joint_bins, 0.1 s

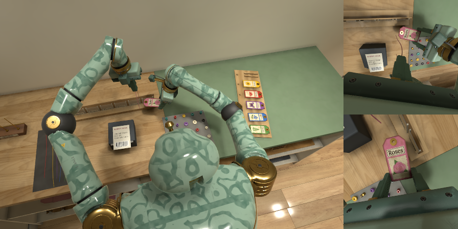R joints 83 17 -54 88 113 -124 31, 580 -39 108, 9 29 -95, 95 -31 -1, 49. L joints 126 20 -90 70 -104 119 -4, 574 73 263, -6 -21 -98, -30 -93 22, 0. Torso joints 204. Base. Camera 20 85 964, 48 -15 -86, -27 -96 2

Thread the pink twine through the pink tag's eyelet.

130 125 126 126 127 129 130 93 128 128 128 128 128 128 128 0 128 128 128 128
